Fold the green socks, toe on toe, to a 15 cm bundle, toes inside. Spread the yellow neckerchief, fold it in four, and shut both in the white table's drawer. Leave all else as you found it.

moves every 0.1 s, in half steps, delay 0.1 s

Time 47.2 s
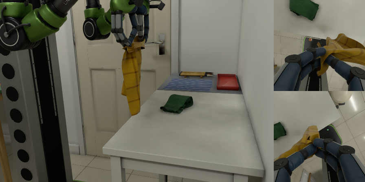C516 R495513442500600501427501431000t500486643i512498644m488497645e410502448 L509514483500600500477500403000t500514643i512504644m488502644e456502548

R523604430497500496500 L526604436497500494500
R540598411497500494500 L543598418499500494500
R548592401497500493500 L554592408498500492500
R555590402497500493500 L558590408498500492500
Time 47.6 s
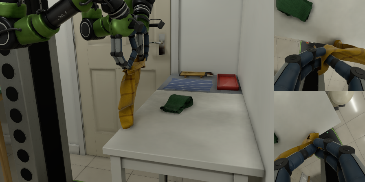C516 R496530434501600500427501431000t500486643i512498644m488497645e406502450 L510530475502600499477499403000t500514643i512504644m488502644e455502549

R565592414497500493500 L569592422496498491500t500481491
R580594430494500491500 L582596438496498491500
R595598445494500489500 L599600453496498489500
R607602453494500489500 L611604461496500489500
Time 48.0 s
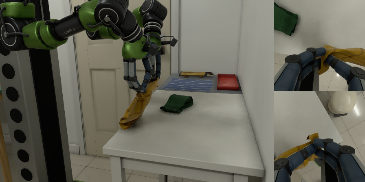C516 R507545419505600499428503431000t500486643i512498644m488497645e415502447 L521545461505600498477500403000t500514643i512504644m488502644e462501541

R614604458494500489500 L615606464496500489500
R614604458494500489500 L618604465496500489500
R609598461496500489500i500487493 L612598468496498489500
R601590462496500489500 L604588470495498487500
